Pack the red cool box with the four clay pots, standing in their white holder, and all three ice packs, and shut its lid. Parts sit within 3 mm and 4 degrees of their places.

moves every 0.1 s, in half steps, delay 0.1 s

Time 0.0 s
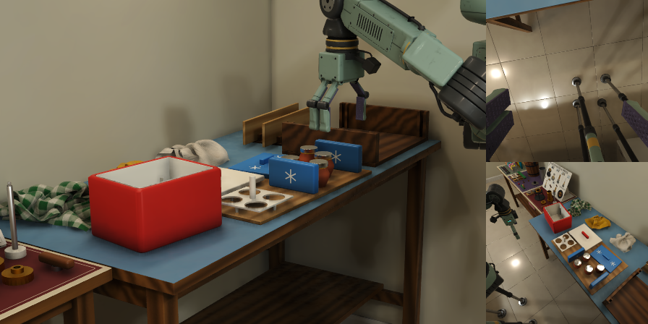C515 R549587645500600500570500571120e595560575

hold
B504502500
B515506500
B530513500
B543518499
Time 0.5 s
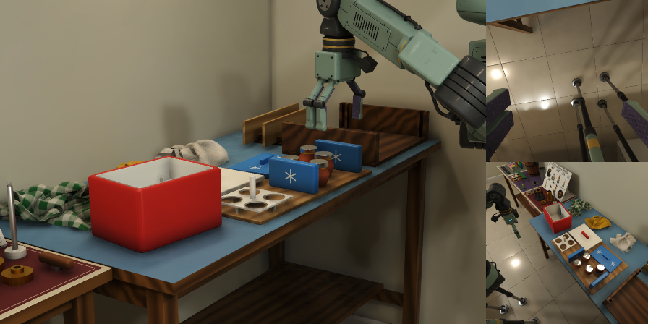C515 R545587646500600500570500571120e593560576

B551521499
B553522499
B549521499
B542518499
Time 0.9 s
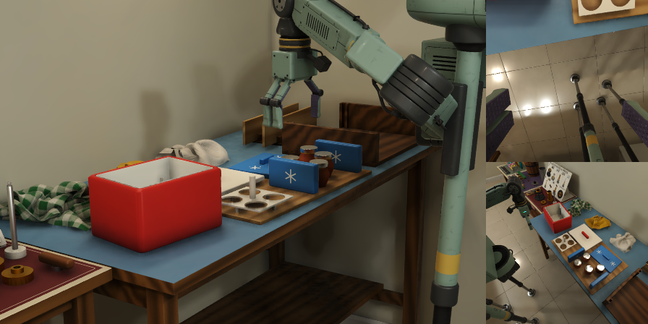C515 R524587656500600500570500571120e573560584

B529512500
B513505500
hold
hold
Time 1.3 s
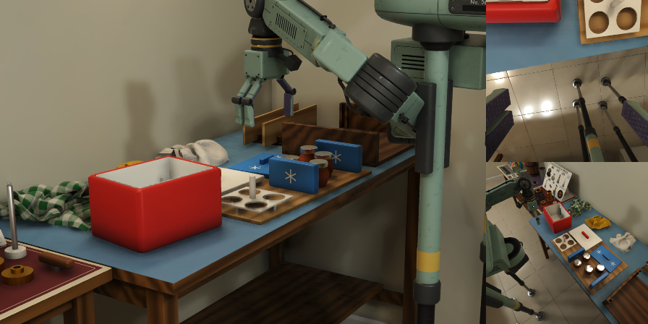C515 R513587660500600500570500571120e559559590

hold
hold
hold
hold
R498504513500500500496e504482506
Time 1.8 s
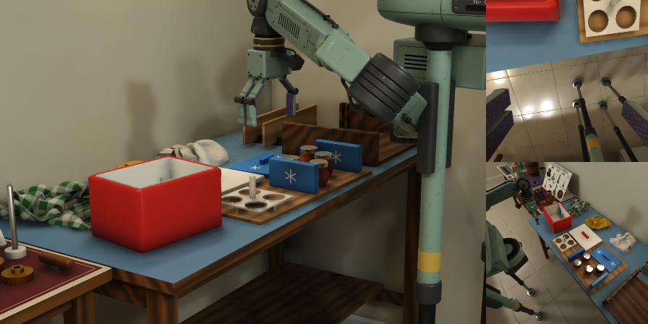C515 R513587660500600500570500571120e560560590

R494508530500498500484e494474512
R490516555e469472525
R488524577500496500474e444480535
R485532591500494500500e426490543
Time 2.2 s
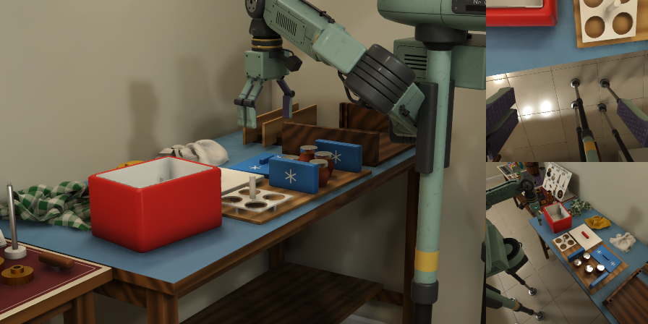C515 R512589666500600500570500572108e557555593

R483538595502494501474e416506550
R482546592502494501500e422506552
R485554591502492501476
R485560587502492501500
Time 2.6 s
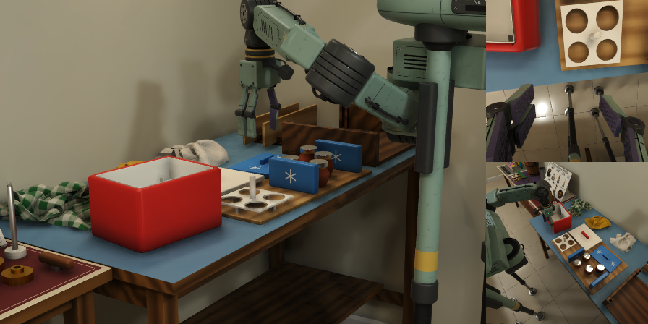C515 R509597685500600500567500575074e541554603

R486564580502492501473
R486568571502492501500e433538551
R490568560502494501483e442546544
R492556543502496501500e460538531
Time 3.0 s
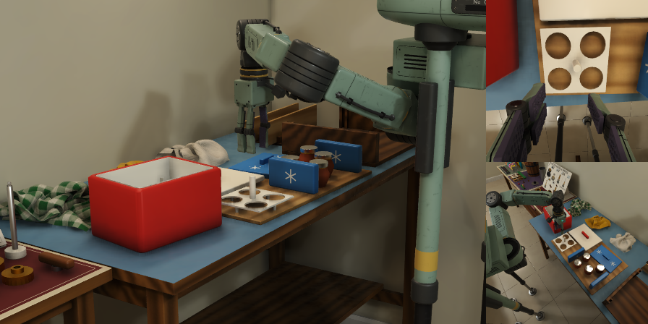C515 R506610702500600500562500578046e527557615

R494534524e482514518
R499516511e493508505
hold
R500500500
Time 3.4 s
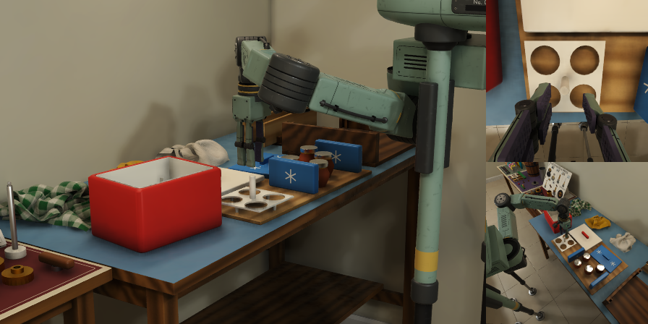C515 R505619709500600500561500579038e521562620

hold
hold
R499510497
R497520496
R498534495
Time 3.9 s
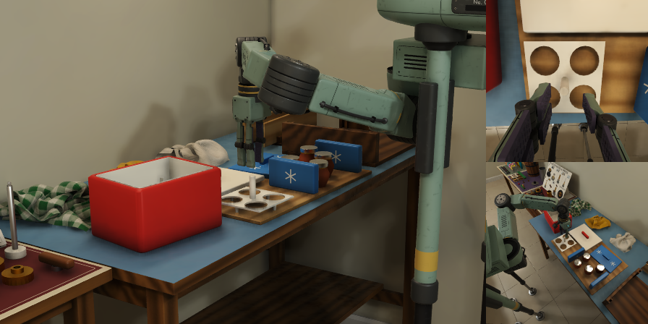C515 R505620708500600500561500579038e521563619

R497542496
R499546497
R500544500
R500536500e497510501
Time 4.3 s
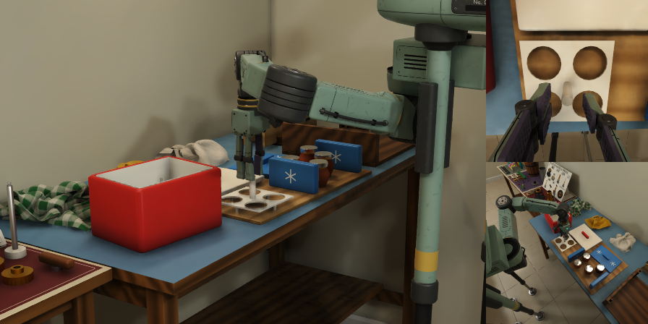C515 R504628708500600500561500579038e520567619

R500526500
R501514498
hold
hold
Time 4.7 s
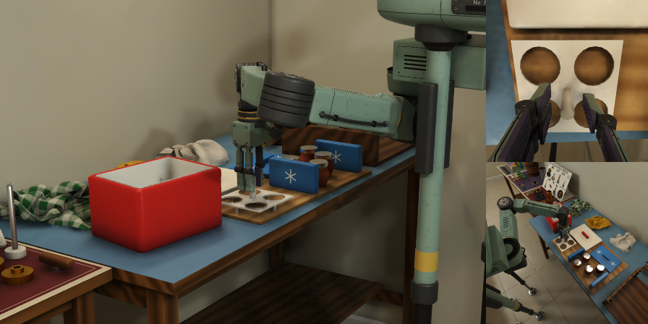C515 R505634708500600500561500579038e520569618

R500500500500500500471
hold
hold
hold
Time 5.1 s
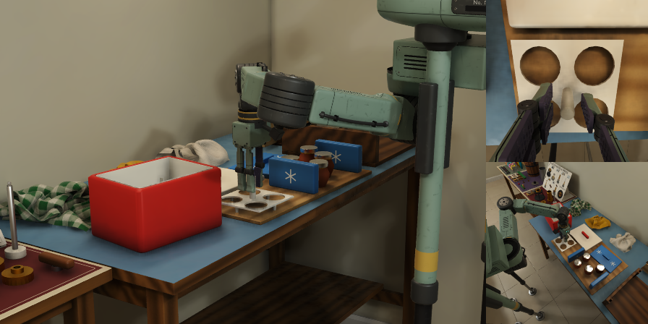C515 R505634708500600500561500579027e520569618

hold
hold
hold
hold
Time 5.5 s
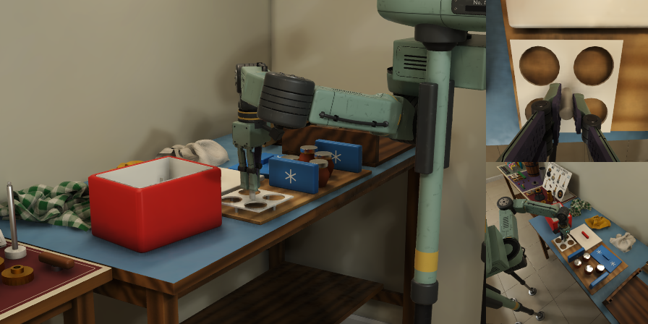C515 R505634708500600500561500579013e520569618

R500498500
R500486500
R500468500
R498440499
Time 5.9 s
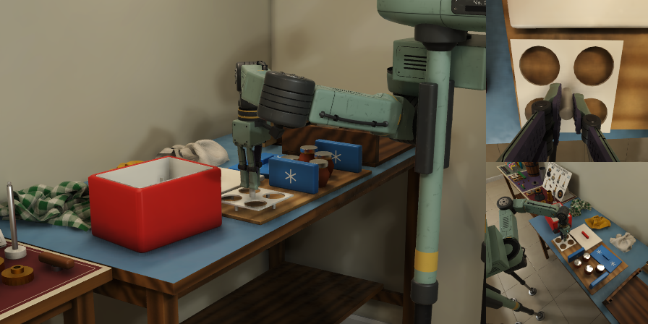C515 R505632708500600500561500579013e520568618

R496418498e512458504
R493406496
R488402492
R480406487
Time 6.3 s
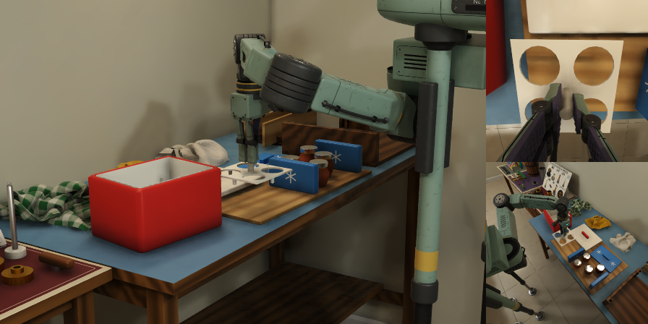C515 R504614707500600500561500579013e522561619

R470412480e514466503
R450426466498502499500e515474497
R432444452500506500500
R418468445500508500500
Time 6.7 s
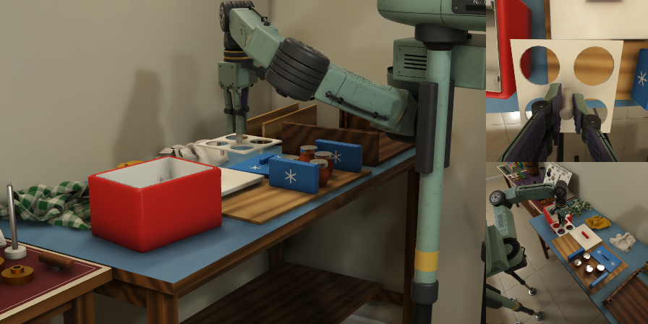C515 R493596700501600501562499578013e525555618

R411486441499506502500e499512493
R411500441497506501500e498512495
R408504438499506502500e495514497
R410510439499506502500e493516501
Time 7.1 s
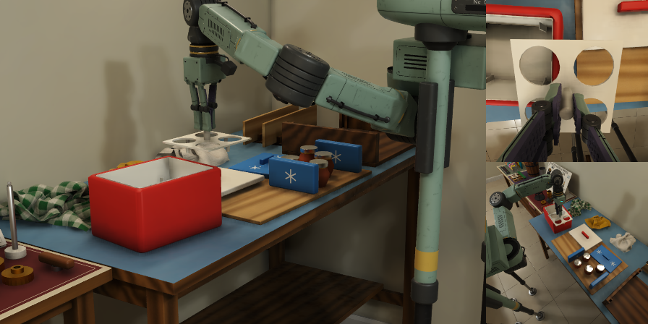C515 R477594689501600500566499575013e525558617

R411512441499504502500e491516504
R415514443499504502500e486514511
R423512449499504502500e487510512
R439510460
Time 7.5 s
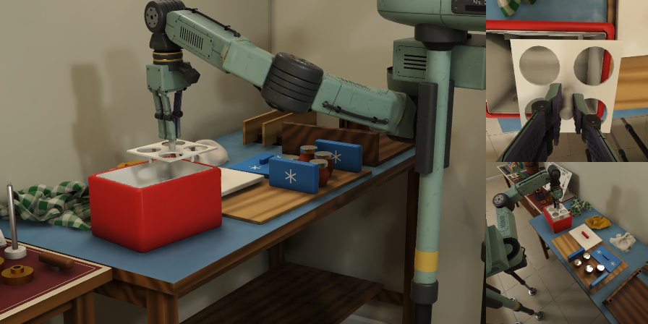C515 R457596675501600501569499573013e522562619

R463506475498502504500
R481504488
hold
hold
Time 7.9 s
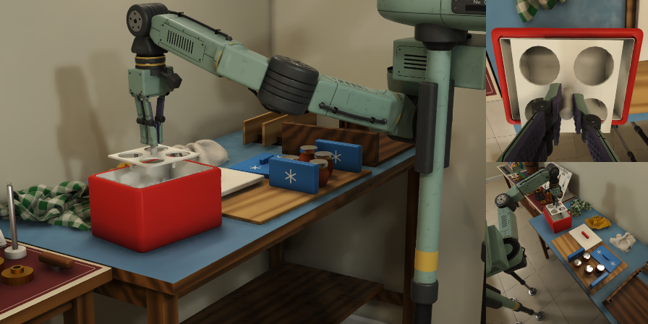C515 R452597672500600500569500572013e521562620

hold
R502512501
R502524501500498500500
R502534501
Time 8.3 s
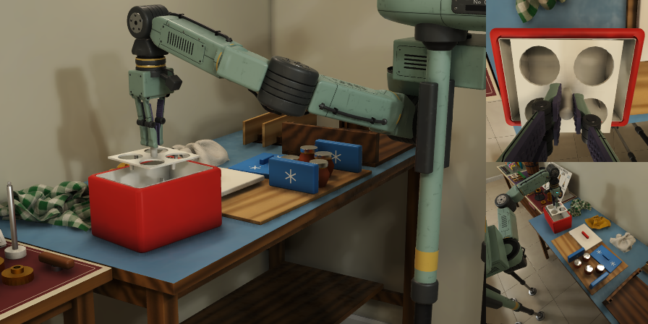C515 R452600672500600500569500573013e521564619

R500536500
R500542500
R500548500e500520491
R500560500e502526487
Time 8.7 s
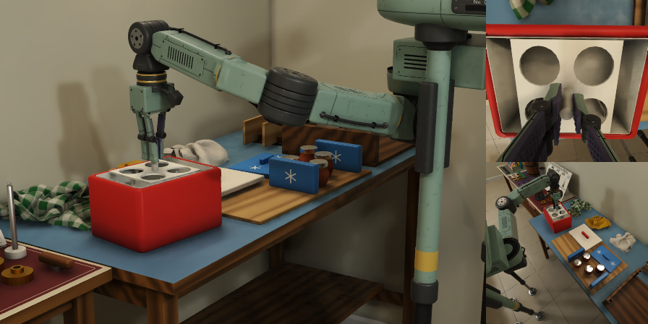C515 R452607672500600500569500573013e521567618

R500572500e499534488
R500580500e499538488
R500578500e502538487
R500560500e499530493
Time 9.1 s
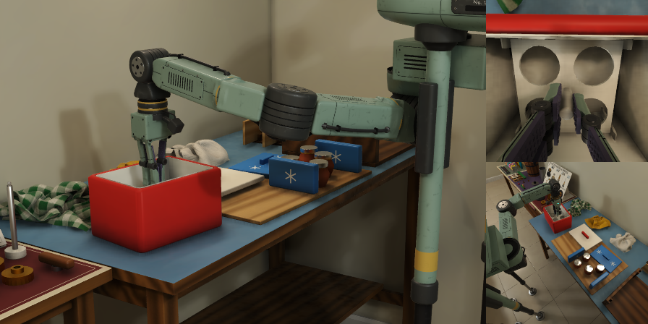C515 R452623672500600500568500573013e521574615

R500542500e501524494
R501528498e499516497
R500520500e502510496
R500510500e501504498
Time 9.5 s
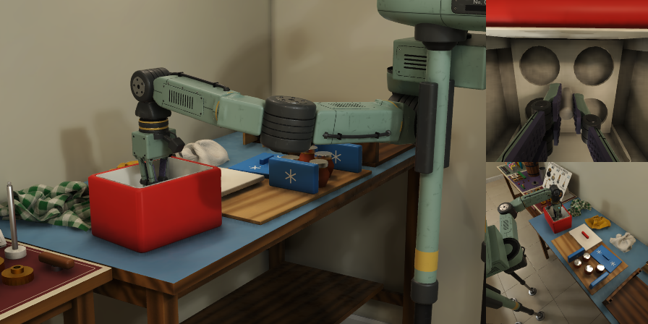C515 R452632672500600500569500573013e521579614

hold
hold
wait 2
R500502500500500500514
hold
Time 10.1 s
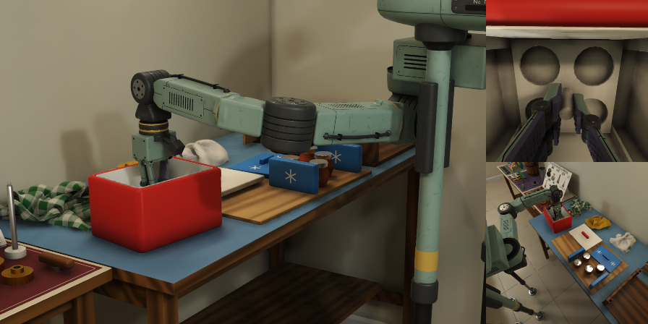C515 R452632672500600500568500573013e521580614

hold
hold
hold
hold
R500492500
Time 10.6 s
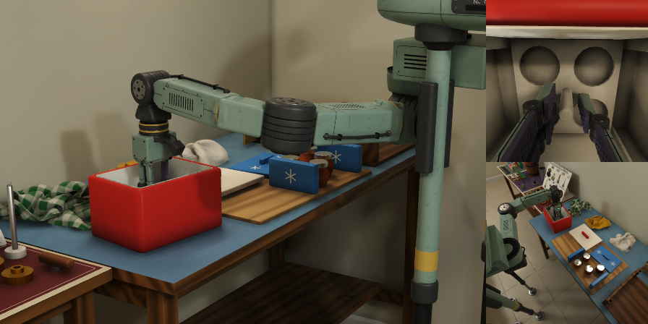C515 R452632672500600500568500573027e521580614

R500478500
R500454500
R500428500e500462509
R503410504e500450513
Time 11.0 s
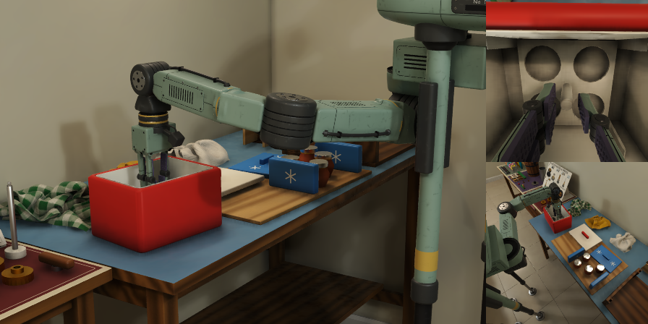C515 R452626672500600500568500573027e521578614

R507402508500502500500e502448514
R524420528500508500504e499458515
R549450554500514500500e499474511
R566480574501520498507e497488510
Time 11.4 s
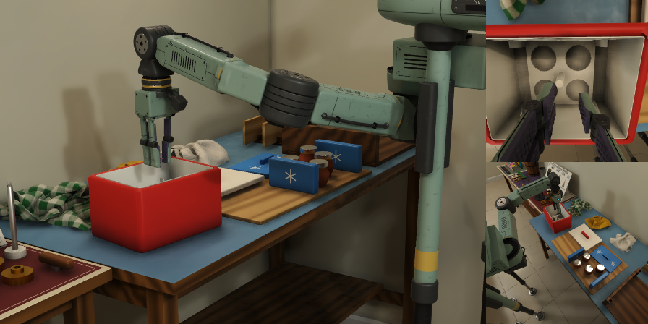C515 R455608676499600500571500570030e521568617

R569496576499522497500e495494511
R570502578500526500505e490498515
R572506579500530500500e486502520
R574510580501532498504e484502523
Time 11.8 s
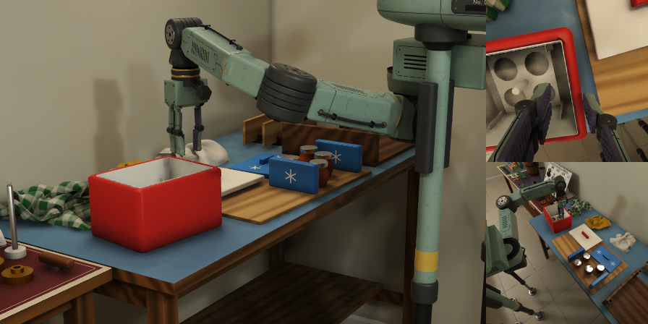C515 R472607695499600500584501554039e519566620

R570512578501532498500e481502528
R568514577501532498503e478504534
R570514578501532498500e477506537
R572516579501530498504e475504545
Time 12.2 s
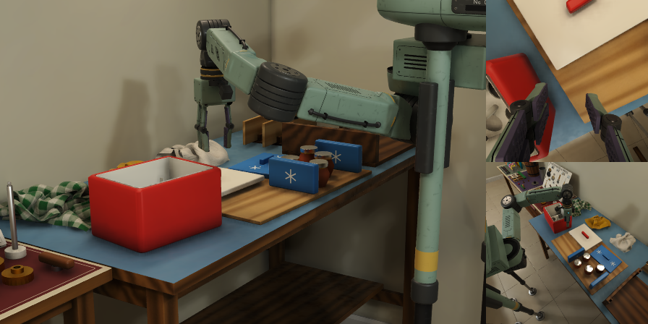C515 R487610712500600500595500533045e515567627

R569518576500530500500e475504550
R570520578500534500504e474504556
R570518578501534498500e475502563
R569516576501530498504e475506566
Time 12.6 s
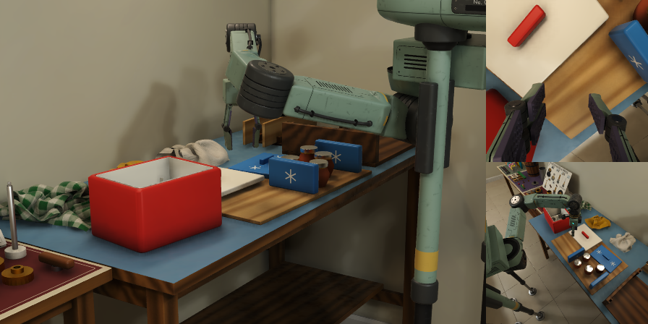C515 R502613728500600499600500510053e509567639

R570518578501530498500e477504571
R568520577500528500504e480504575
R570518578502528501500e483502581
R569516576503524499504e488502581
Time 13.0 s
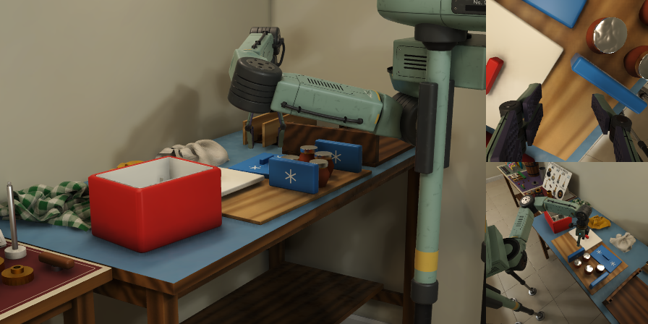C515 R515617742500600499600500491060e506567651

R567516572501520498500e492502581
R553514558500514500500e496502570
R536510540500510500500e499502547
R520504523
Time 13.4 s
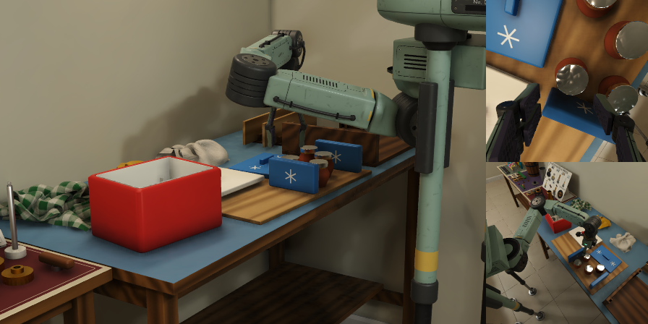C515 R528620756500600499597500477064e504567668

R507502508
hold
hold
hold
R500510500
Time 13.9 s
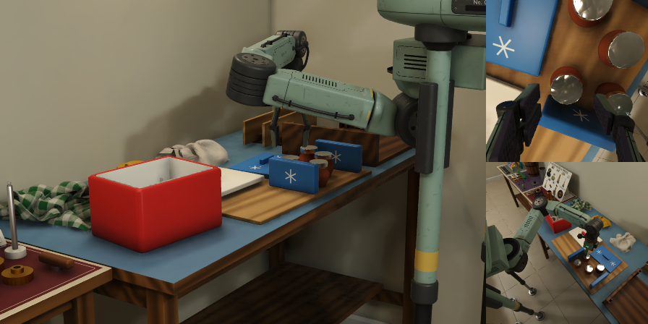C515 R530620758500600499597500476064e504568672

R500522500
R497534501
R497540501
R500536500
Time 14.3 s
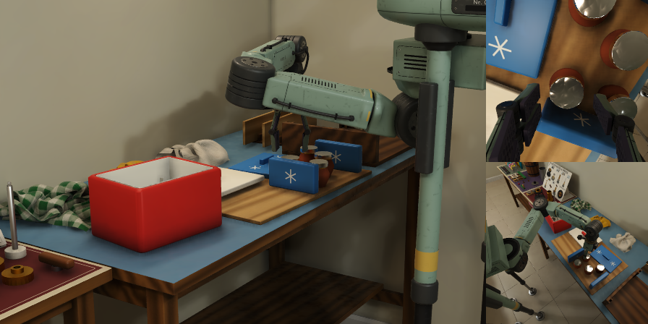C515 R530625758500600500597500476064e504570672

R501528498
R500514500502500501500
R500504500
hold
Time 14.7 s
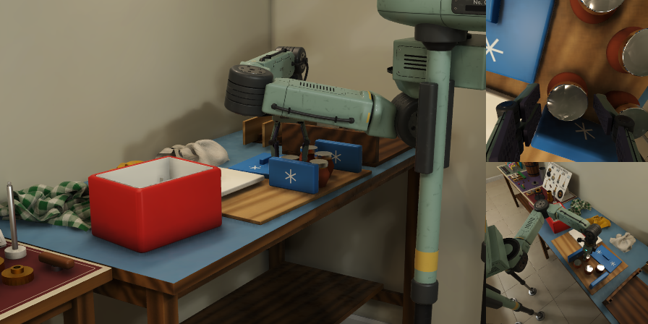C515 R529631758500600500597500476064e503573672

R500500500500500500481
hold
hold
hold
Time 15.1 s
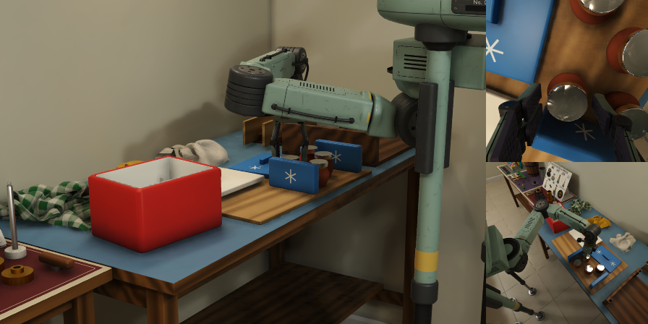C515 R530631758500600500597500476057e503573672

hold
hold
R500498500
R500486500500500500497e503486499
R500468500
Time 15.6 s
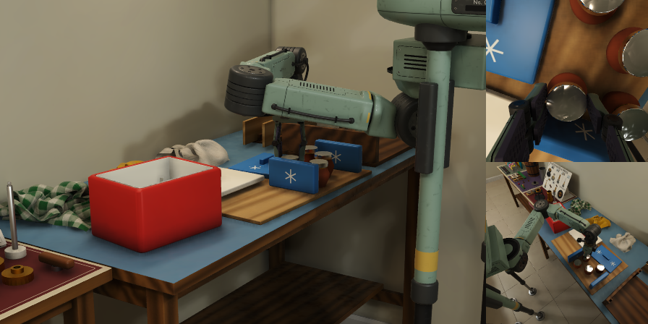C515 R530630758500600500597500476047e503572672

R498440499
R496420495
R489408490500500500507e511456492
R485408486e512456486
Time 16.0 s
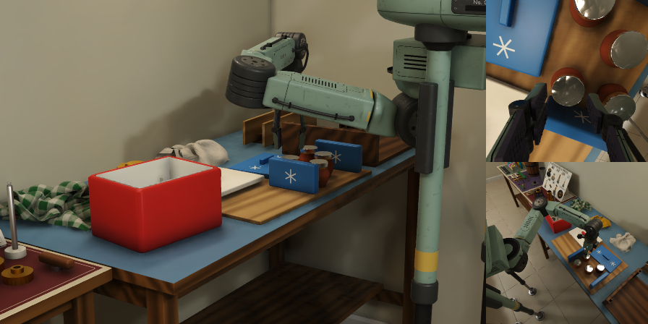C515 R529619758500600501597500476047e504568671

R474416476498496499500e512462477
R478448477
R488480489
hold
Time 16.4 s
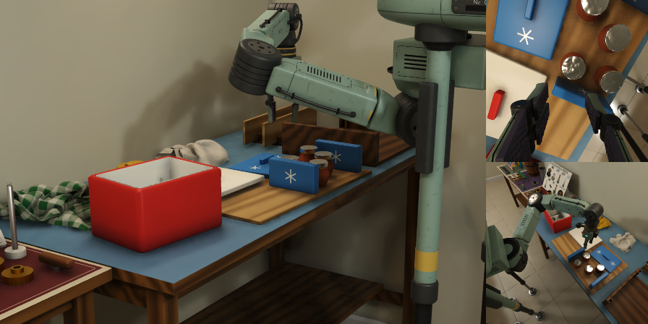C515 R525602753500600500598500478044e506560667

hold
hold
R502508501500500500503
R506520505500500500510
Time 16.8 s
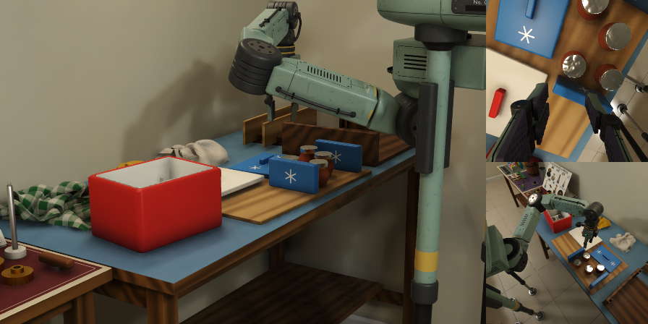C515 R525602753500600500598500478044e506560667

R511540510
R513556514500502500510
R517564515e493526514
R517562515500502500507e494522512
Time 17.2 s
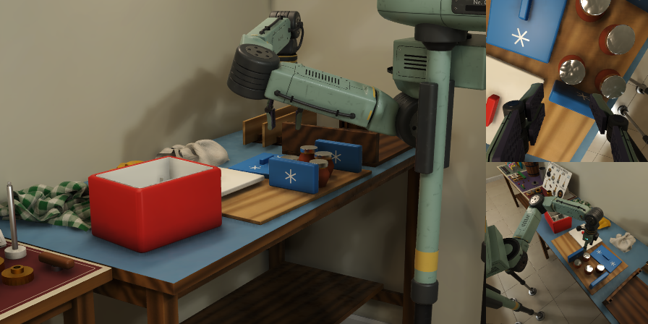C515 R527612756500600500597500477061e505565670

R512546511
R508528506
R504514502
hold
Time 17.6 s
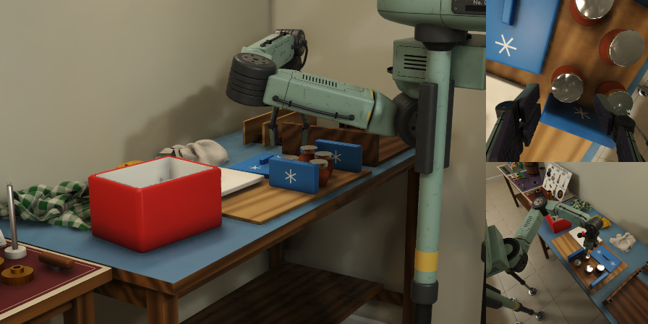C515 R529620758500600500597500477064e504568672

hold
hold
R500508500
R500520500
R500534500
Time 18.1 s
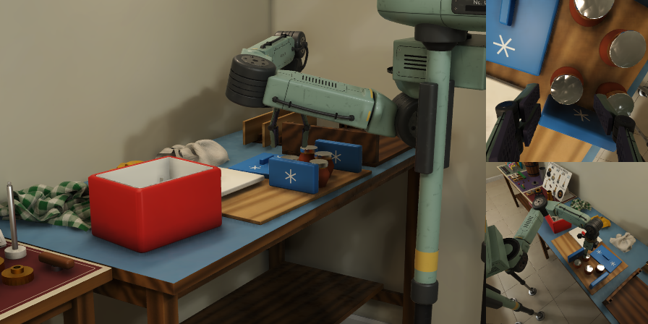C515 R529621758500600500597500477064e504568672

R500540500
R498536499
R500528500e498508499
hold
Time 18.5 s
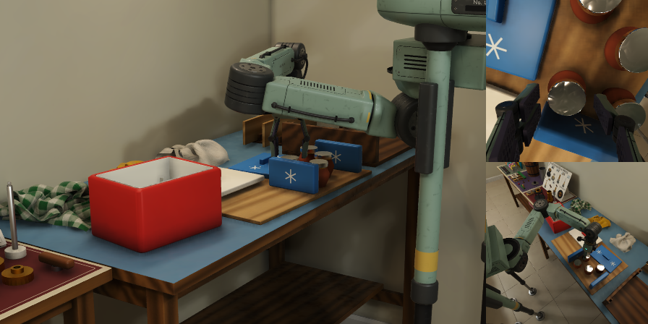C515 R529629758500600500597500477065e503573672

R500504500
hold
R500500500500500500479
hold
hold
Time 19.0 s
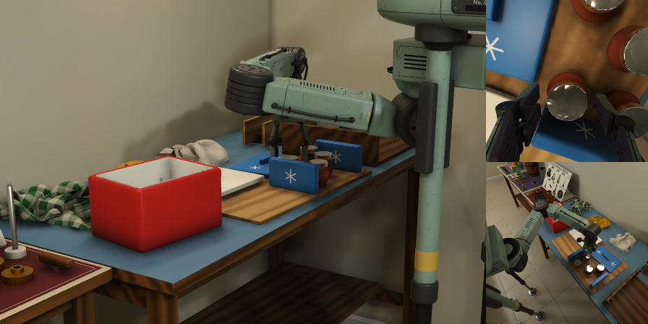C515 R529631758500600500597500477064e503573671

hold
hold
hold
hold
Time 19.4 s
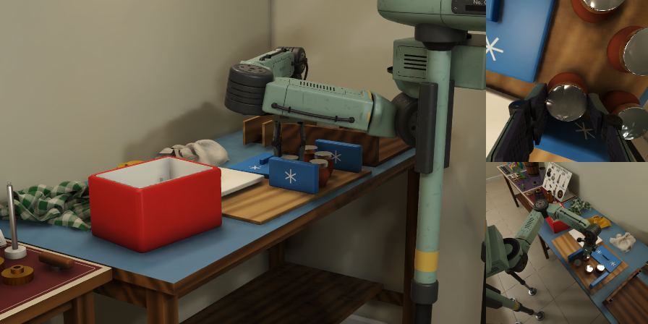C515 R529631758500600500597500477047e503573672

R500500500500500500495
R500492500
R500480500
R498456499
R496430498
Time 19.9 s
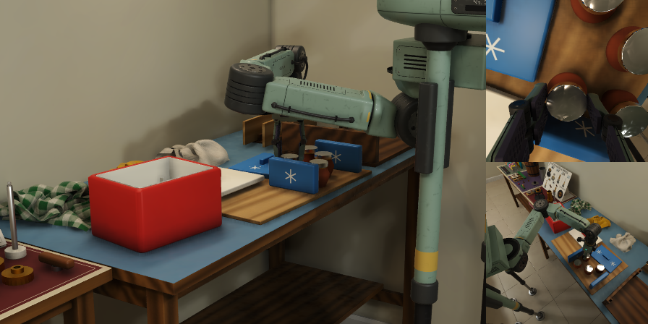C515 R529628758500600500597500477047e503571671

R494410495e511454492
R489406490e513452488
R479408480e513458480
R469416468500496500500e511468470
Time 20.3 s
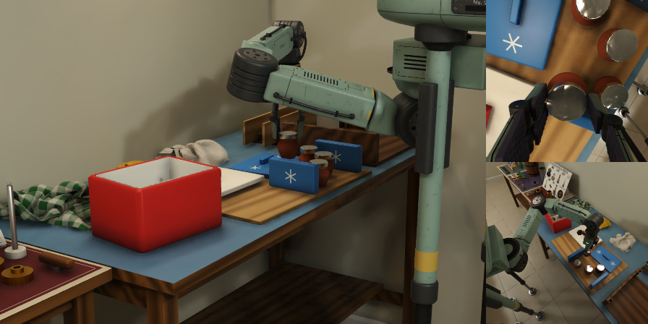C515 R528612757500600500597500477047e505564670

R452432453500488500500e509476451
R439460440500480500500e508488437
R427482432500474500500e509496429
R424490428500470500500
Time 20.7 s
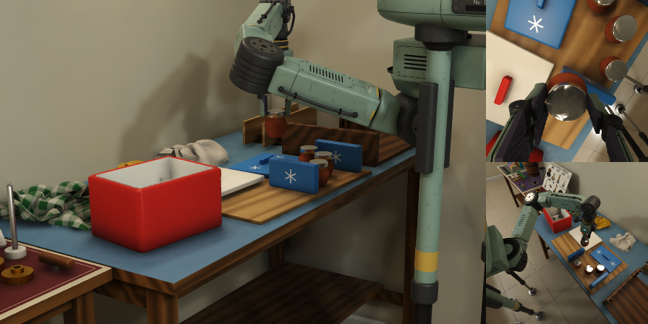C515 R518598747500600500599500485047e507559660

R421492426499470502500
R421494426497468501500e514504437
R423494427497468501500e516500441
R423494427500466500500e519500445
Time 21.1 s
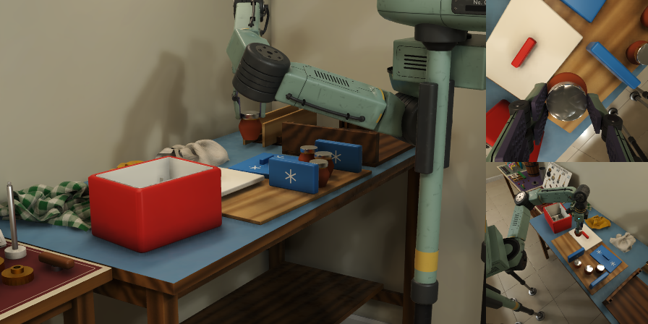C515 R502596732500600500600500507047e509560645

R423494427500464500500e519502449
R422494424499464502500e518502455
R421494426499464502500e517498462
R423496427499464502500e515500467
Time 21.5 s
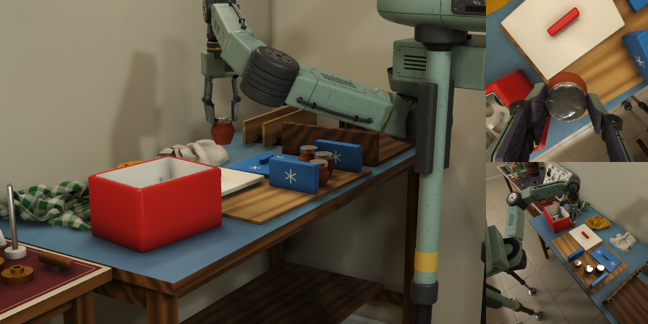C515 R485595716500600500595500532047e513561634

R424498428500464500500e514498473
R424498428500466500500
R424498428499468502500
R423498427499468502500e505500491
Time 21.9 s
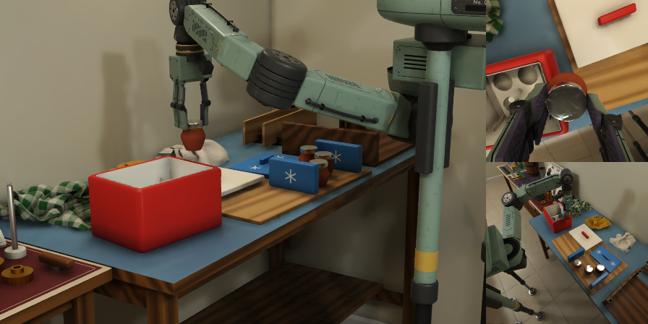C515 R469594700501600501583499556047e516561628

R421500426499470502500e502498496
R423498427499474502500e498498504
R426500429499476502500e496500507
R429498432499480502500e493500514
